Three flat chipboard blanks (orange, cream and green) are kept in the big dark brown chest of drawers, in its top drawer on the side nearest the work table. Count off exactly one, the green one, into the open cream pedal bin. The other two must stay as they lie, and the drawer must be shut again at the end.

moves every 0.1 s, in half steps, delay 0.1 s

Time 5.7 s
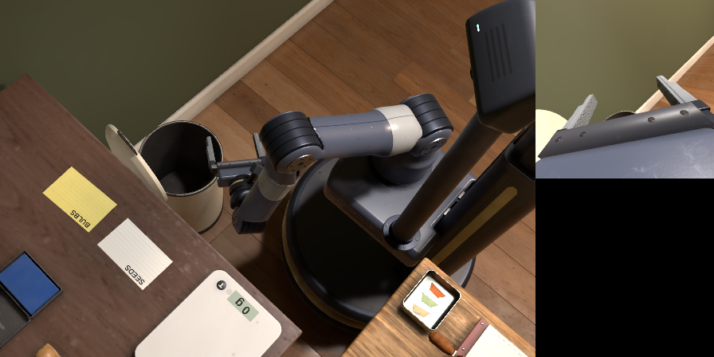C564 R499830438481507598598510518110e526743387

hold
R498498499497498498500
R493496496490494497500
R483494490480488490500
R475490480470480484500
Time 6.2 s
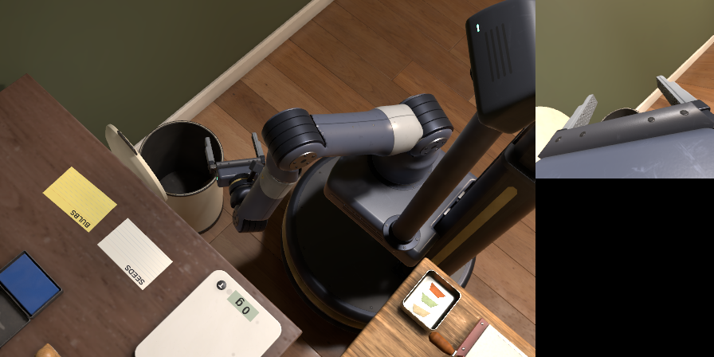C564 R498830438478513597597509521110e527741387

R472484469462472482500
R474480458459466480500
R477476449459460480500
R484474441462458482500
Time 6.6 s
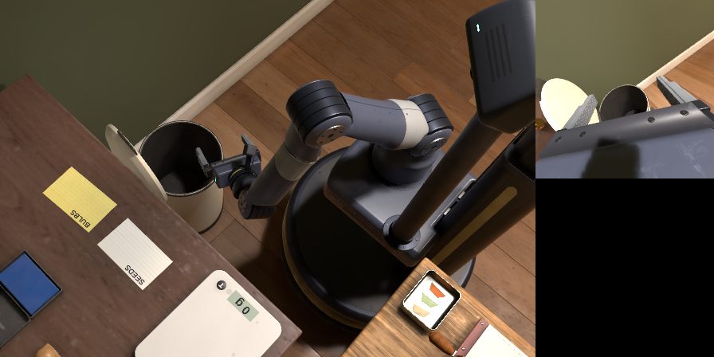C564 R492827431464539585593504537110e536723391

R491468434464454483500
R500466427467450485500
R506466424470450489500
R512466418470448489495
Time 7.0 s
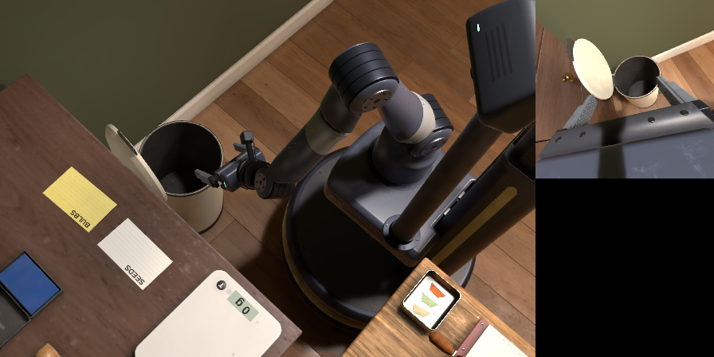C564 R490820414445566550572507569110e553706398

R516466416473446491500
R518466415475444492495
R519466414476444493500
R521466410477444495493
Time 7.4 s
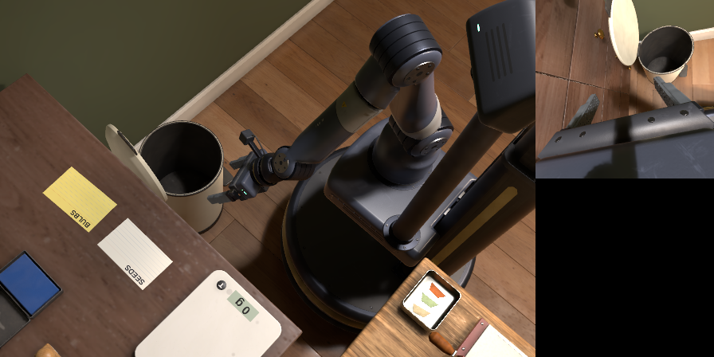C564 R494813396437577511539519590101e569695405

R520466409479442499500
R519466411479442499489
R513468412480442502500
R503470413479442504486
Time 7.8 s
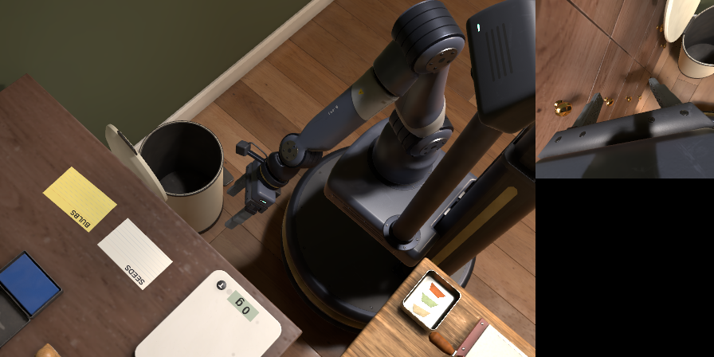C564 R498805375442576472498533594083e578692409

R498470417478442505500
R495472422480442506487
R497472435481448507500
R500472446480452509495
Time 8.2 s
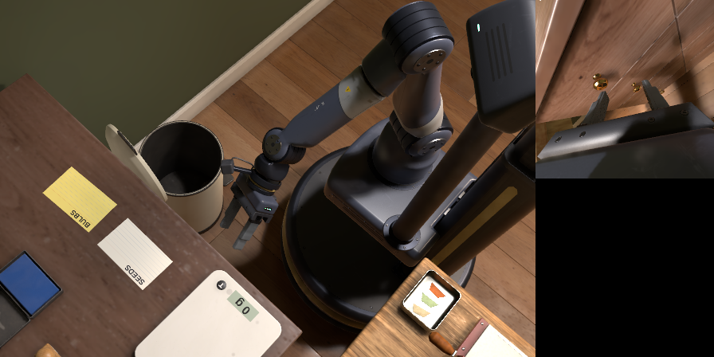C564 R498799357459567439458545578061e574693409

R502476462483462509500
R503484479490476505500
R503490490495488501500
R502496497497496501500
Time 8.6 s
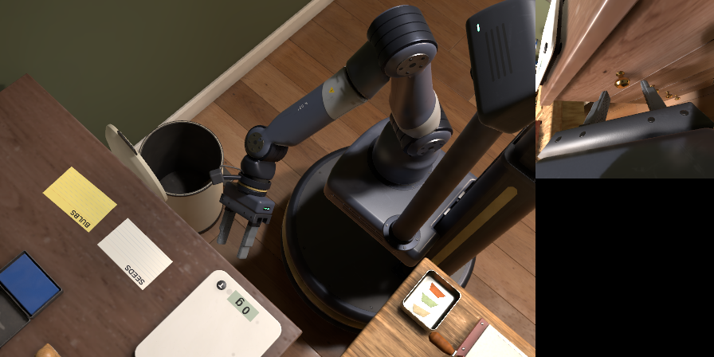C564 R499795350472559424438549561058e568695409

R501498498
hold
R500498500
R499498502500498500500
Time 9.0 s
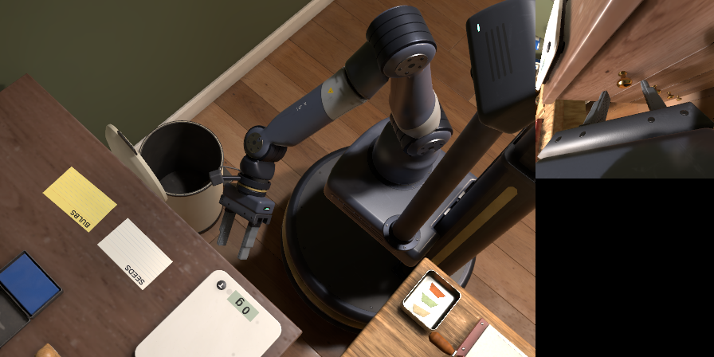C564 R499794350473558423437550560058e567695409

hold
R502500501
hold
R499504495
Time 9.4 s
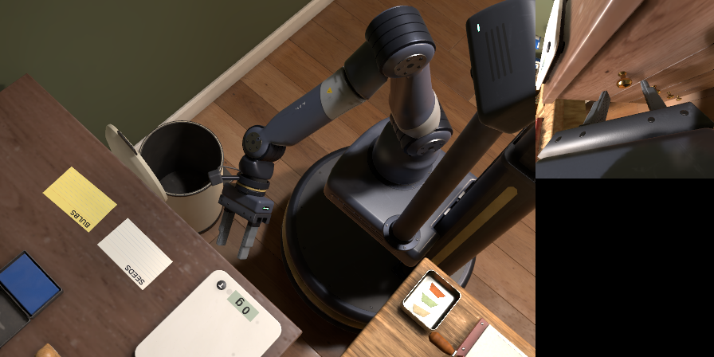C564 R499794350474558423437550560058e567695409

R497510486499500502494
R493518473
R489528463
R491528464
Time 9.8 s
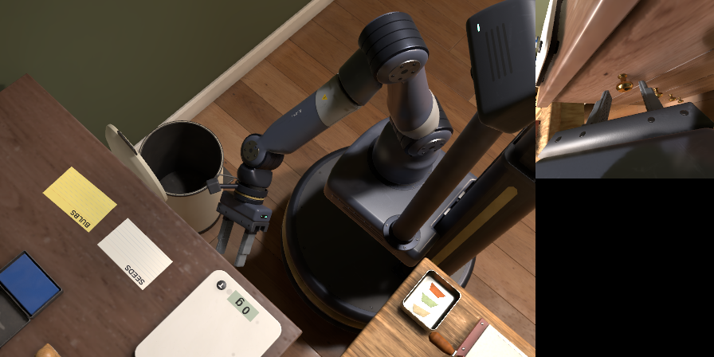C564 R497798345473558423437550559052e564697407

R493520473
R496510484
hold
hold
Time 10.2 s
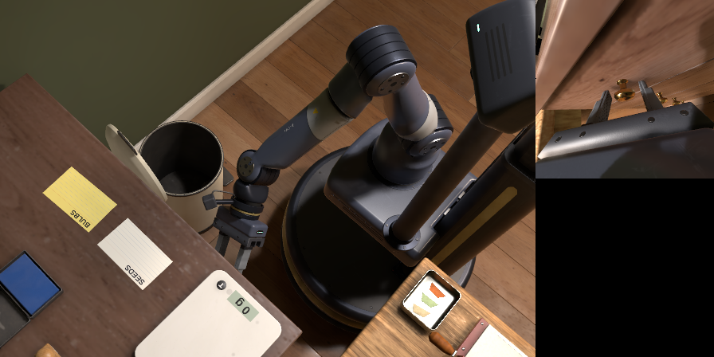C564 R496802340473558423437550559052e560700403

R502498501498500499460
R502498501498500499460
R502498501500500500460
R502498501500500500460
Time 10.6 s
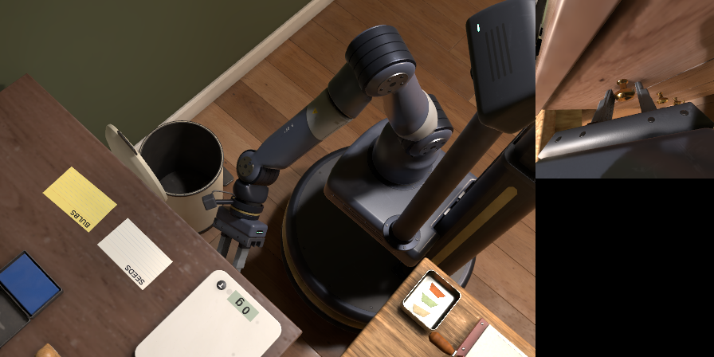C564 R496802340474558423437550559035e559700403

R502498501500500500500
hold
R503498502
R509498508
R521498520
R536498538
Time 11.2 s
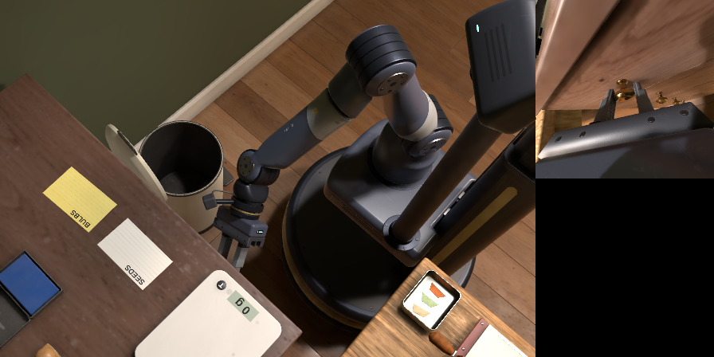C564 R496802340473558423437550559034e560700403

R549498551
R561498565
R571498576
R578498584
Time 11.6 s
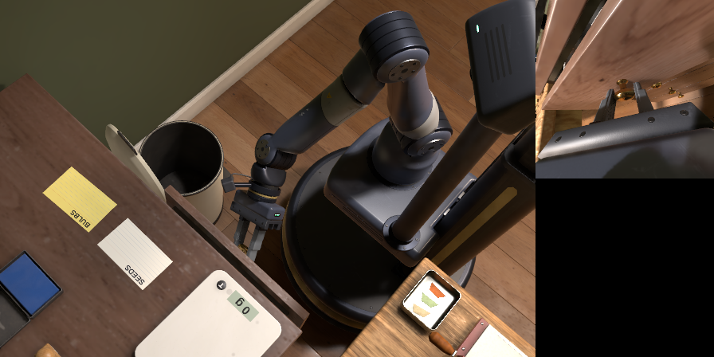C564 R507802351473557423437550559034e565697408

R576498583
R574500582
R574500582
R574500582
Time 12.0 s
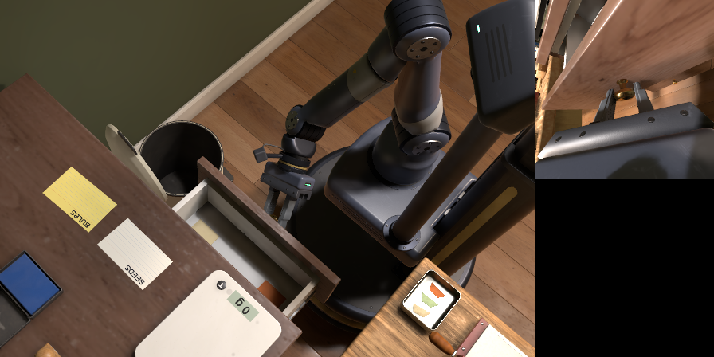C564 R523802368473557423437550559034e574692416

R573500581
R568500576
R559500568
R542500551
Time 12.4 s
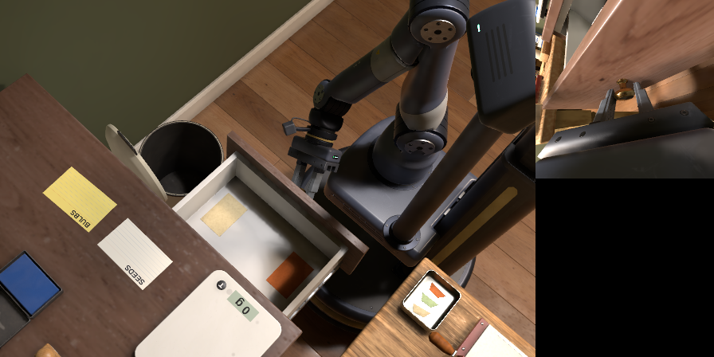C564 R538801384473557422437551559034e584690423

R524500533
R510500518
hold
R502500508
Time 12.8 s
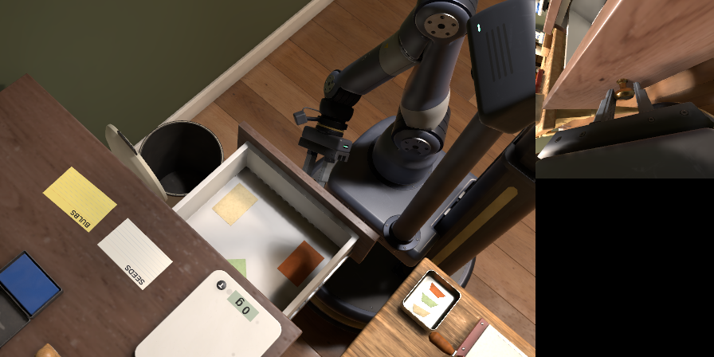C564 R543801389474557422437551559034e587689425

hold
R504500509
R510502518
R518502527
R528502538
R532502543
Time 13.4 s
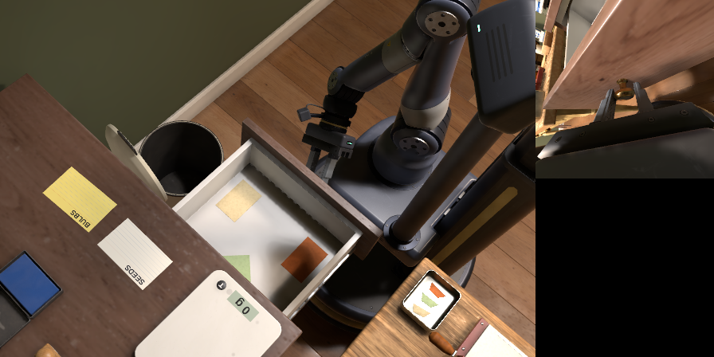C564 R546801392474557422437551559034e588689425

R528502538
R520502529
R510502518
hold
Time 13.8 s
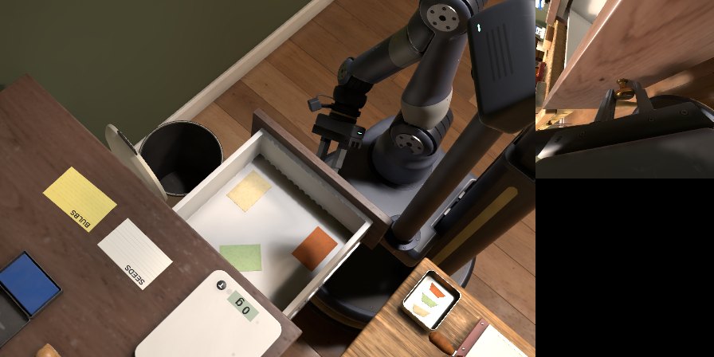C564 R551801397474557422437551559034e591689427

hold
R502500501500500500500
hold
hold
R501500503
R500500500
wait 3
R500500500500500500514
hold
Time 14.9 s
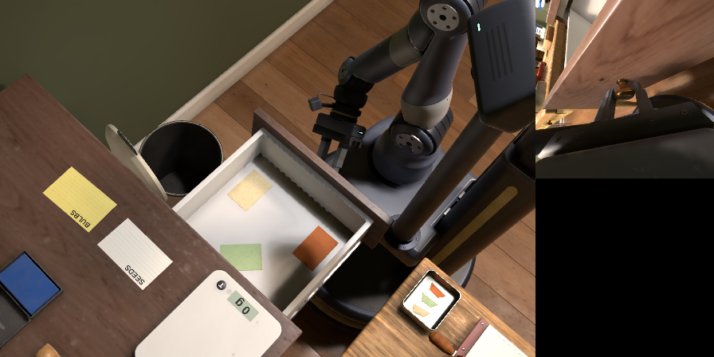C564 R551801398473557422437551559034e591689427

hold
hold
R502498501500500500503
R502492508
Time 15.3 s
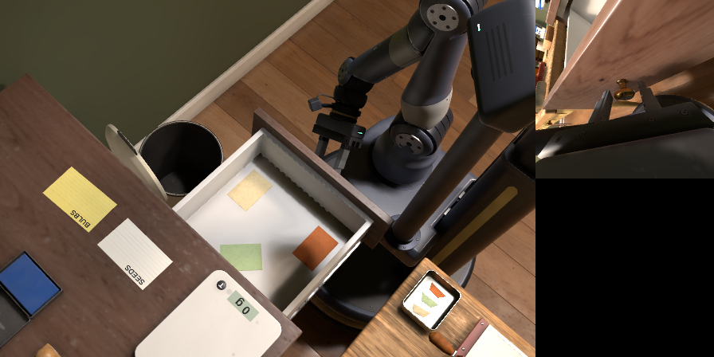C564 R551801398474557422437551559051e591689427

R502482515502500501509
R503462523
R505438526502500501504
R501420522
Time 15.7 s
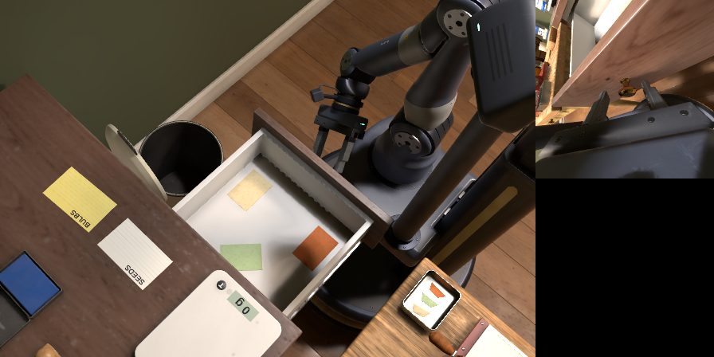C564 R552795401473557423437550559063e598688423

R490408513500500500506
R477404500502496501500
R467408489505490503508
R455418478508482507500
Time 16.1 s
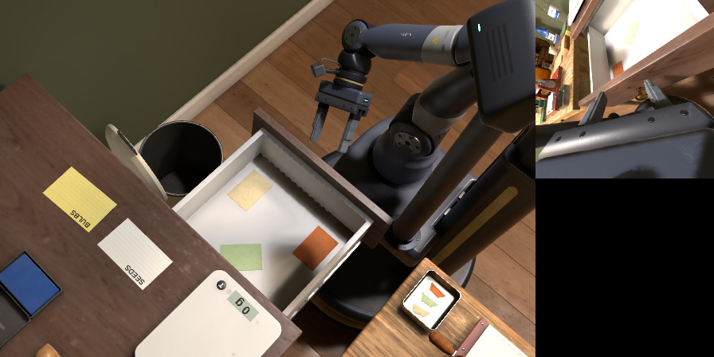C564 R549775403474559424435548559074e616689409

R443428466510478511508
R439446458512474512500
R439462454513472513505
R442484449515472514500
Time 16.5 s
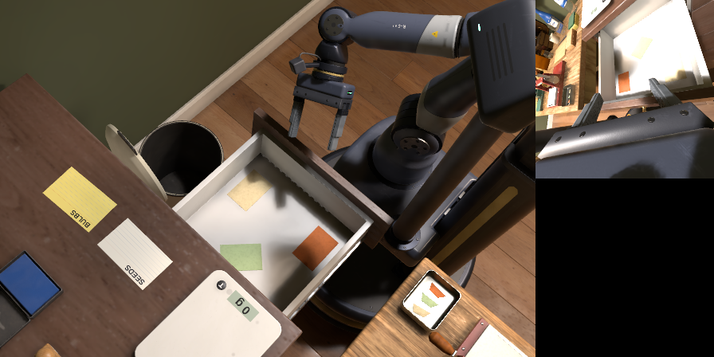C564 R538763397482564425424540552085e620689413

R446506446515472514505
R450524444515472514500
R451536442515472514504
R454548442515472514500
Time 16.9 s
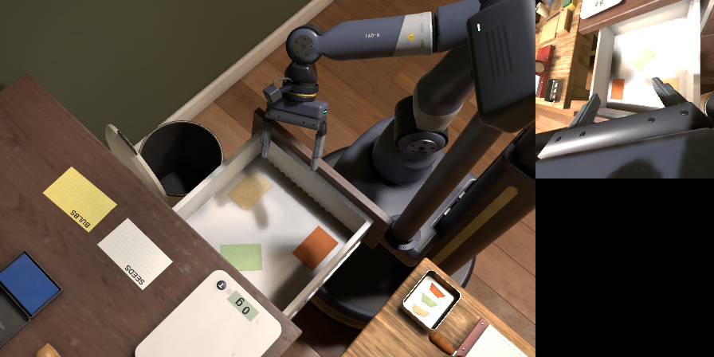C564 R525764384492573432410524536099e609688419

R455556443513472513504
R456562441515472514500
R459566440515472514504
R459570440515472514500
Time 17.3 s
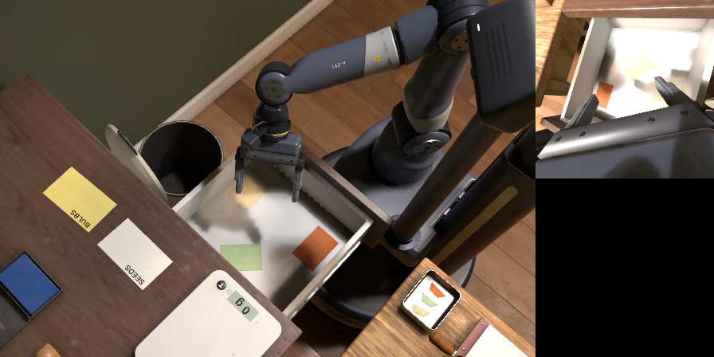C564 R515776371499580440402512518107e592688418

R458570442515472514500
R463570445514476511500
R470572449513480510500
R482570461508486507500
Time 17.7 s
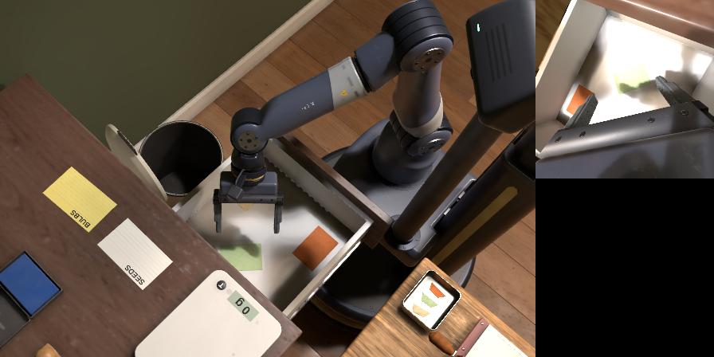C564 R507789360503586448400504501107e574693410

R491568472502492504500
R499554483
R501536491
R502518497
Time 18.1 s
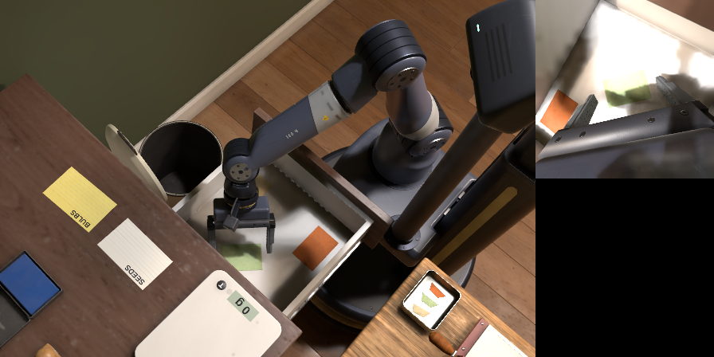C564 R504805353503587452400500494107e563698404

R501508498
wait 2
R502498501
hold
R502498501
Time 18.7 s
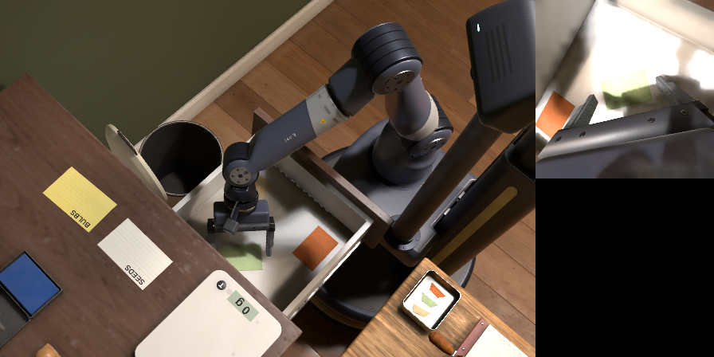C564 R505807352503587451400500494107e562699403

R503496502
hold
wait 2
R502500501
R502504501
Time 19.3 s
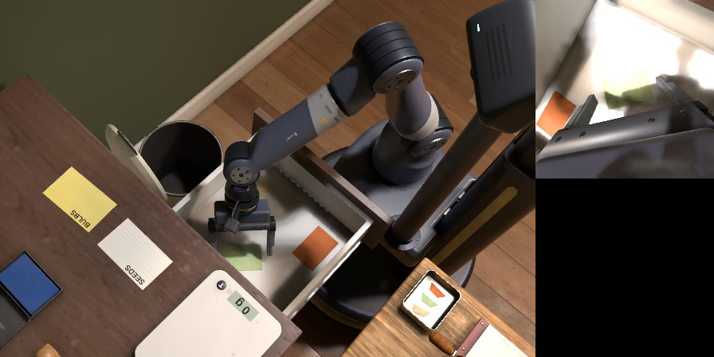C564 R505806352503587451400500494107e562699403

R502508501500502500500
R502508501
R503508502500502500500
R502508501
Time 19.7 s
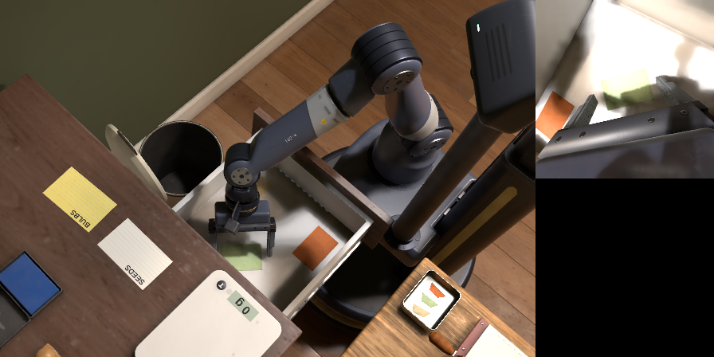C564 R505808352503587452400500495107e562699403

R502508501
R501508503
R501508503
R502510501
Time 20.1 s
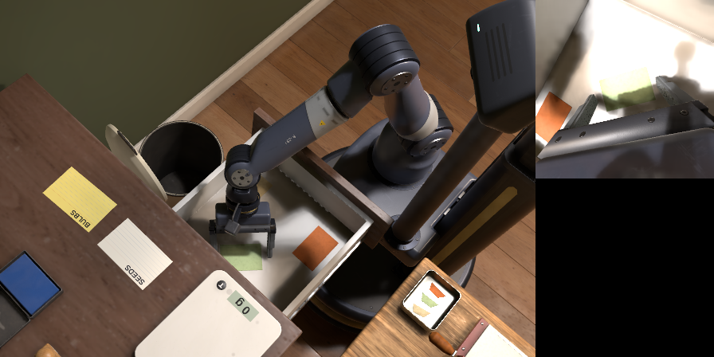C564 R505810352502587451400500495107e561700403

R502498501
hold
hold
hold
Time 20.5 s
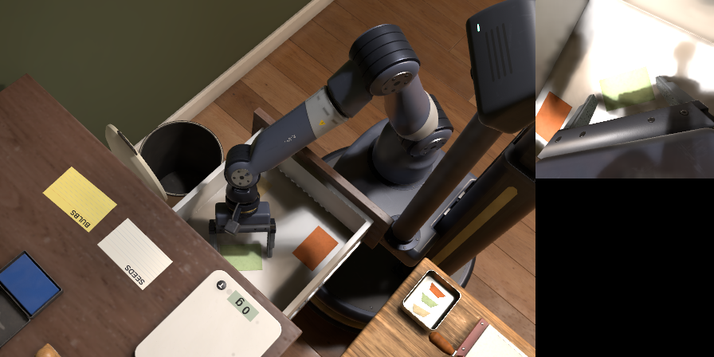C564 R505809352503587451400500495107e561700403

hold
hold
R502506501
R502512501500500500476
R502512501
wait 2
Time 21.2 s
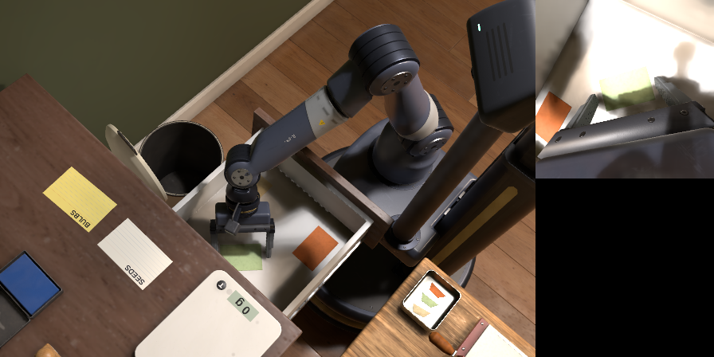C564 R505810353502587451400500495098e560700403

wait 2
R502512501502500501493
R502500501502500501504
R502484501
R503456499500500500500
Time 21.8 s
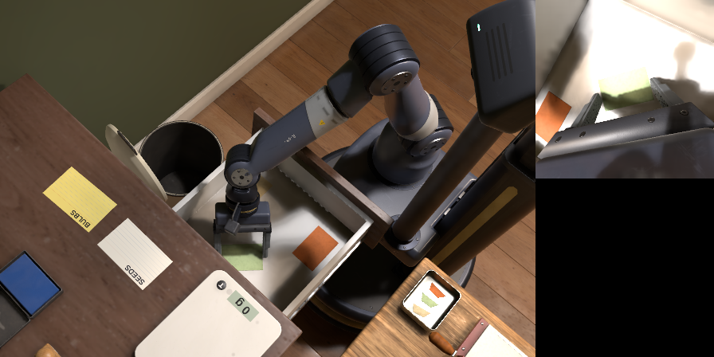C564 R505810353502587452400500495089e561700403

R502436501
R502444501
R500462500
R500482500
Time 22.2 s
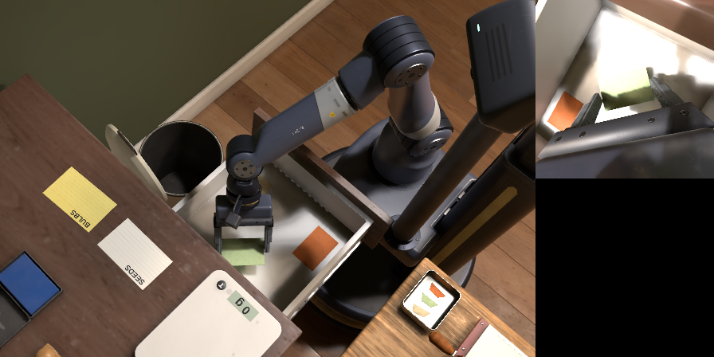C564 R505799353502588452400500496089e567696405

hold
hold
hold
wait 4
R502488501
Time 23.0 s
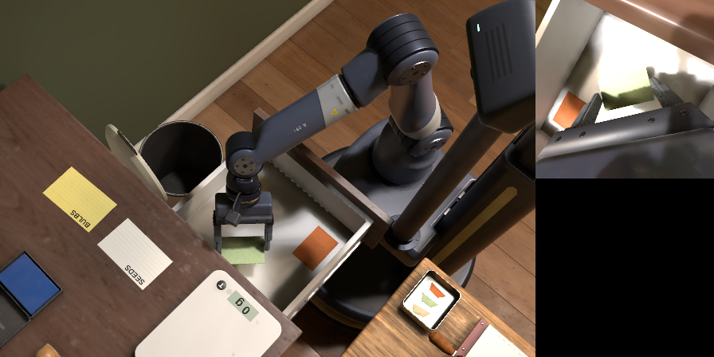C564 R505797352502588452400500496089e568696405

R500474504
R493456524500502500500
R484446546500506500500
R478446568500508500500
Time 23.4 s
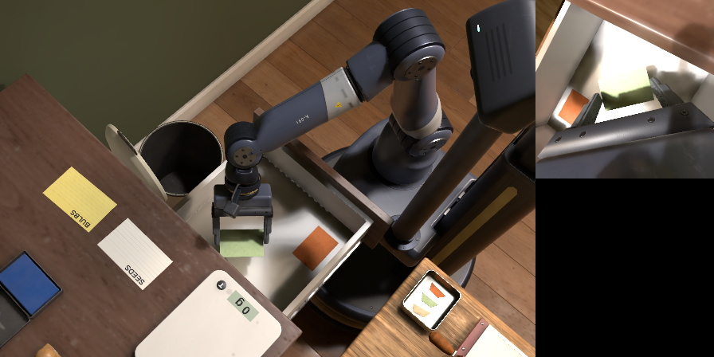C564 R504790356502587452400500497089e570694407

R472450581500510500500
R469454586498510499500
R467458590500510500500
R463468592499512502500
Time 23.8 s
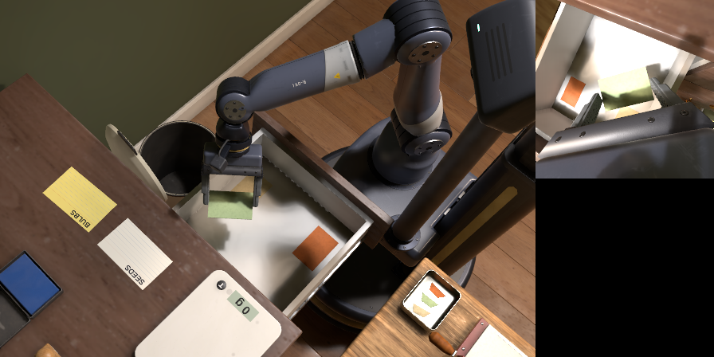C564 R497779374498587451400501504089e574692414

R460480593499512502500
R456494592500512500500
R452506590500512500500
R451516589500512500500
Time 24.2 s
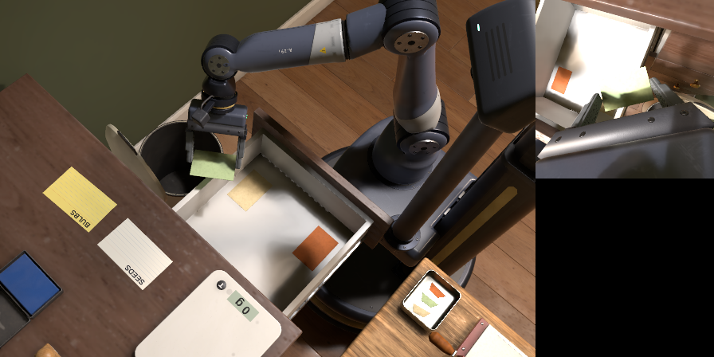C564 R488776394494587451401500514089e571693419

R450524587500512500500
R449532584501512503500
R450538579501512503500
R451544578500512500500
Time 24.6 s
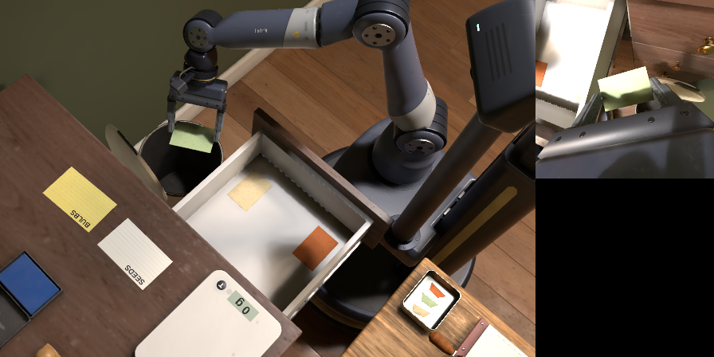C564 R476782413489586451403500522089e561698426

R454552573500512500500
R457562567499512502500
R462570559499512502500
R465580554499514502500
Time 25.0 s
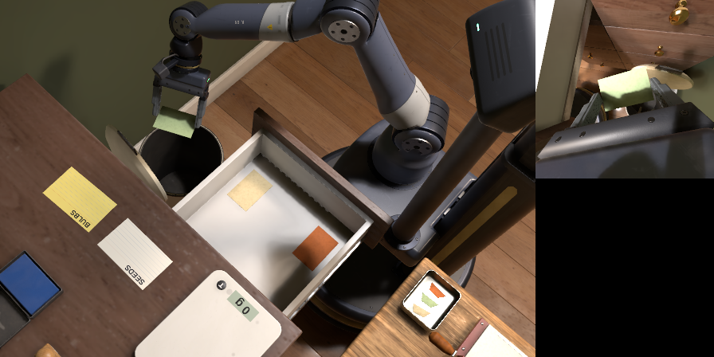C564 R466795428485586451405500531089e550706434

R472586546499514502500
R479590539501512503500
R484594530502512501500
R487596522500512500500
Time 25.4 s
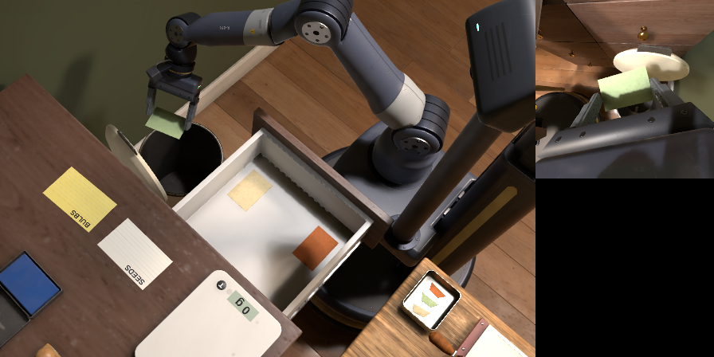C564 R460815438479586453408500540089e540717441

R490598517499512502500
R494600513499512502500
R498598508500512500500
R500598504500512500500
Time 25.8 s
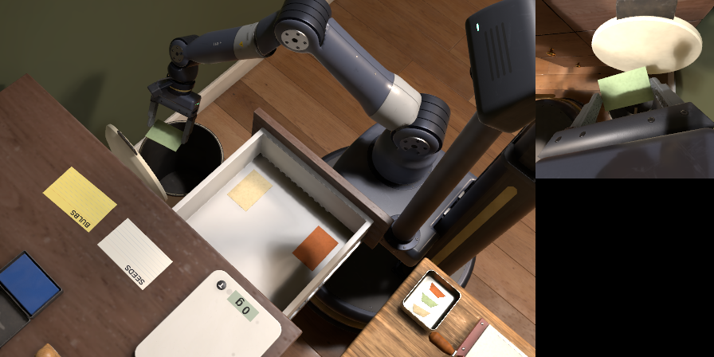C564 R458837442475585454412500548089e532728446

R500600504501510503500
R500600504499510502500
R500598504500512500500
R500600504500512500500
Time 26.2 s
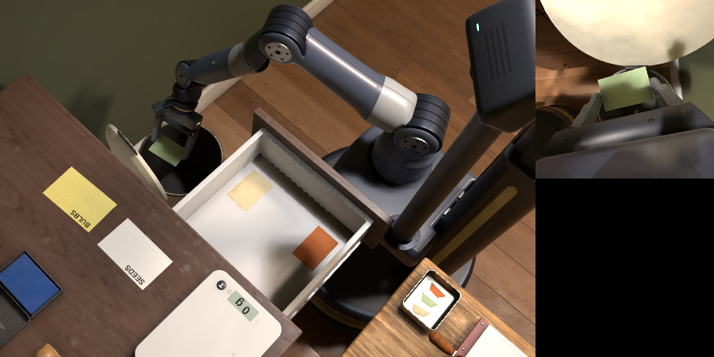C564 R457860442471585456416500555089e525742448

R500598504499508502500
R500598504499506502500
R501594503502506501500
R502590501502504501500
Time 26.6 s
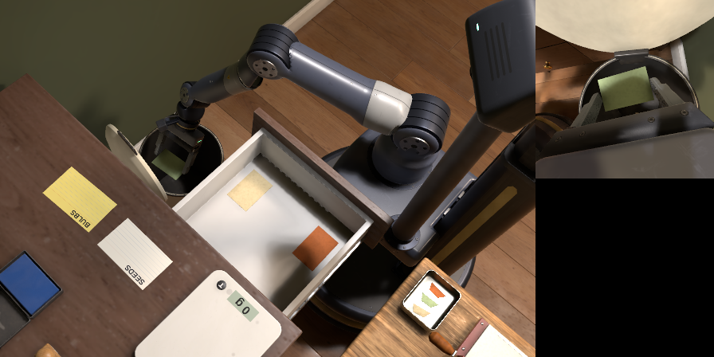C564 R457882443469585457420501560089e520760451

R502580501
R502556501
R500532500500502500513
R500514500
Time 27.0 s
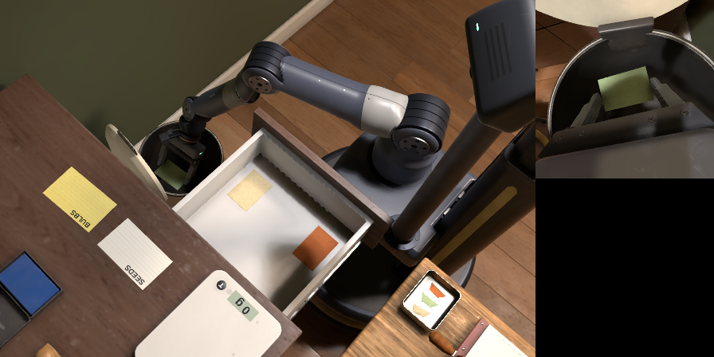C564 R457898443468585458421500561089e518775451

hold
hold
hold
hold
